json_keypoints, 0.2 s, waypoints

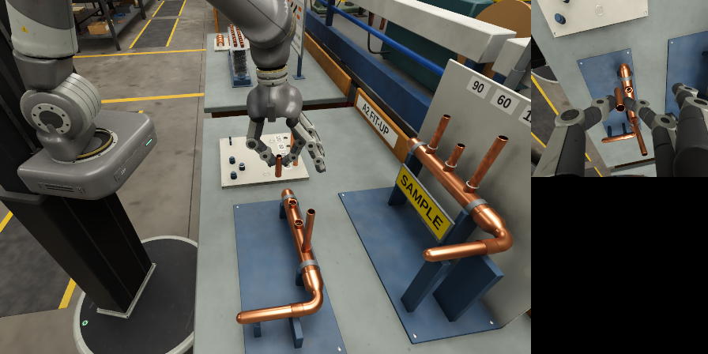R 532 35 198, 10 -7 -99, 99 7 9, 8, tips 0 -17 175, 30 96 176, 0 15 177, -30 95 176. Camera 597 -474 587, -14 74 -66, 98 18 -1
{"arm": {"points": [520.5, 43.0, 316.9, 517.9, 34.0, 196.5, 546.1, 36.0, 199.1], "thumb": [0.0, -16.7, 174.9], "index": [30.3, 95.7, 176.3], "middle": [0.0, 15.0, 177.2], "ring": [-30.3, 94.7, 176.3]}}

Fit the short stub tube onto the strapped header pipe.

{"arm": {"points": [549.3, -0.1, 309.7, 551.9, -8.9, 189.7, 571.8, -7.4, 191.7], "thumb": [0.0, 9.9, 160.8], "index": [30.3, 95.6, 176.3], "middle": [0.0, -26.9, 152.3]}}
